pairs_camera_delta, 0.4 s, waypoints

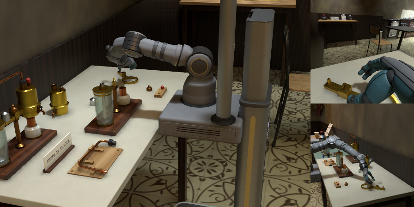R -153 -179 2112, -29 44 85, 89 -21 41, 45, tips 13 10 104, 20 68 105, 5 69 105. Base. Camera 733, -3 -92 -40

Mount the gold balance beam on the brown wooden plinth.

position x=-13 y=+21 z=+42 rotation rx=-0.5 ry=+0.0 rz=+0.0 grip=+1 thumb thumb_x=+0 thumb_y=+0 thumb_z=+0 index index_x=+0 index_y=+0 index_z=+0 | base forward=+0 left=+0 turn_left=+0.0
